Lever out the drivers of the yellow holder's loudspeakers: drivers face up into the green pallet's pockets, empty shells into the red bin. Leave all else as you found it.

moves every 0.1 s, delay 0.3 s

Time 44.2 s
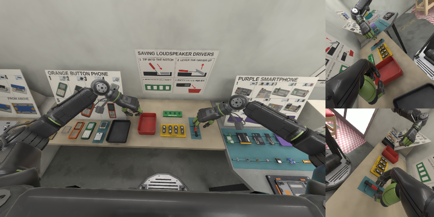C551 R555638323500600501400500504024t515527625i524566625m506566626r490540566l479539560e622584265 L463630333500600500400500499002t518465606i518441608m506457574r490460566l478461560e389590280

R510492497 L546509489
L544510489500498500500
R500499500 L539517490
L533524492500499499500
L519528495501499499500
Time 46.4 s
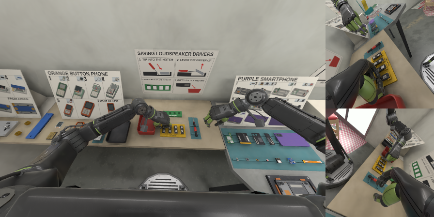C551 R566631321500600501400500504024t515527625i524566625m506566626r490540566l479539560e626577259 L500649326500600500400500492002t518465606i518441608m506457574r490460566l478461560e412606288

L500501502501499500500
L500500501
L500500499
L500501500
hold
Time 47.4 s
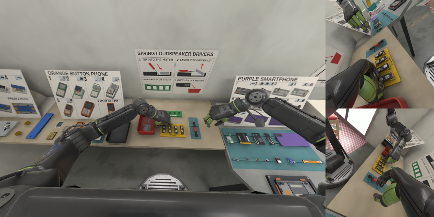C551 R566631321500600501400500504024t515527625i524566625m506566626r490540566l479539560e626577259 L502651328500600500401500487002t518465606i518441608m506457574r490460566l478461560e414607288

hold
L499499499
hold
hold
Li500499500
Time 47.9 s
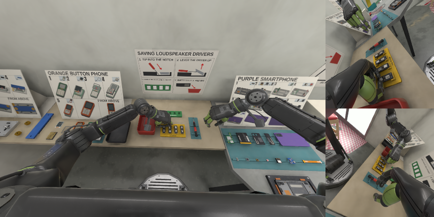C551 R566631321500600501400500504024t515527625i524566625m506566626r490540566l479539560e626577259 L502652329500600500401500487001t518465606i518441608m506457574r490460566l478461560e414607288

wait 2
Lt500499500i500501500
Lt500495500i500504501
L499500499
Lt500499500i500502500
Lt500499498i500501499m500500499
Lt501497497i501503498m500500497r500500497l501500497
L499500499m500500497
Li501503499m500500497r500500497
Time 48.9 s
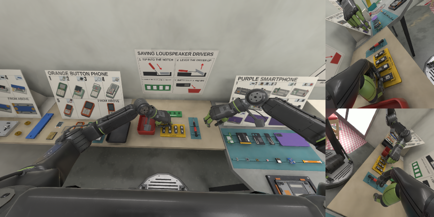C551 R566631321500600501400500504024t515527625i524566625m506566626r490540566l479539560e626577259 L502651329500600500401500487000t517464607i518443608m506457574r490460566l478461560e414607288

L499499499m500500497r500500497l501500498
Lm500500497l500500498
Lm500500497r500500497l500500498
hold
L499499499500503500500i500504498m500500497r500499498l500499498
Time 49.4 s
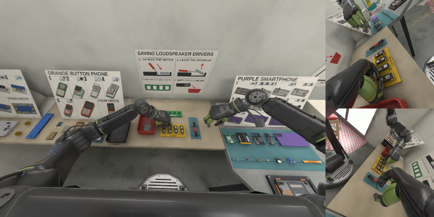C551 R566631321500600501400500504024t515527625i524566625m506566626r490540566l479539560e626577259 L502652329500600500401500487000t518464606i519443608m506457570r490460562l479461556e414607288

L499499499500507499500
L500498499500507499500
L500496499500503500500m500499499r500499499l500499499
L500492504
L500488512
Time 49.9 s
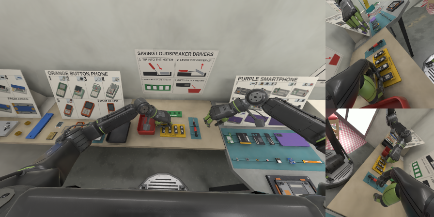C551 R566631321500600501400500504024t515527625i524566625m506566626r490540566l479539560e626577259 L502652329500600500400500492000t518464606i519443608m506457565r490459559l479460553e414606289

L501489524
L503494536500499500500
L504497544500498500500
L504498545
L502502536501499500500
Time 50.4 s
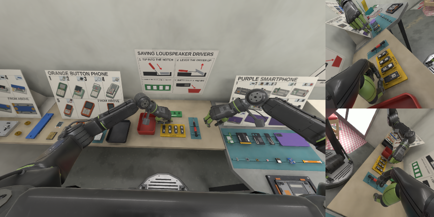C551 R566631321500600501400500504024t515527625i524566625m506566626r490540566l479539560e626577259 L502648334500600500400500495000t518464606i519444608m506456564r490459558l478459552e417604293

L501509523
L499510511
L499503504
L499499500
L499499499501499500500
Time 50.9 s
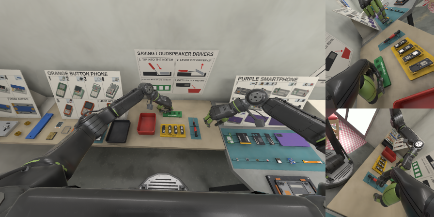C552 R566631321500600501400500504024t515527625i524566625m506566626r490540566l479539560e626577258 L505650354500600499400500493000t518464606i519444608m506456564r490459558l478459552e430599300

hold
hold
L499500499
L500502498500501499500
L501503498
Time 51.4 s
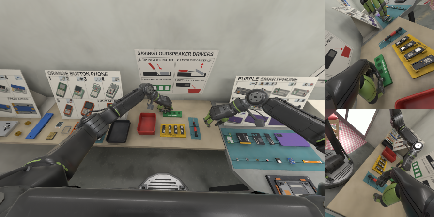C551 R566631321500600501400500504024t515527625i524566625m506566626r490540566l479539560e626577258 L505651356500600500400500493000t518464606i519444608m506456564r490459558l478459552e431599300

L501503498500501500500
L500502498
L499501499
L499501499
hold
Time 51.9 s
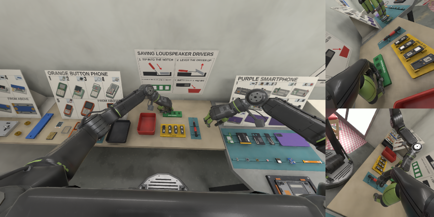C551 R566631321500600501400500504024t515527625i524566625m506566626r490540566l479539560e626577258 L505653355500600500400500494000t518464606i519444608m506456564r490459558l478459552e432600300

L499499499
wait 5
Lr499499499
Lt500498499i500502499r500499500
Lt500501500i500499500r500501500
Lt500503500i500497500r500501500
hold
hold
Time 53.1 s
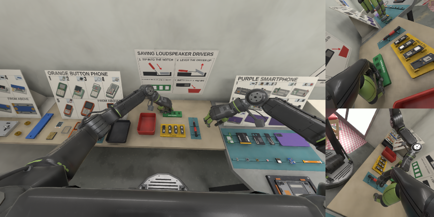C551 R566631321500600501400500504024t515527625i524566625m506566626r490540566l479539560e626577258 L505653355500600500400500494000t518464606i519444608m506456564r490458558l478459552e432600300

Li499498500m500501503r500500502l500500502
Lm500500506l500501504
Lm500501507r500501506l500501503
Lm500500503r500501504
Lm500500502r500500504l500500502
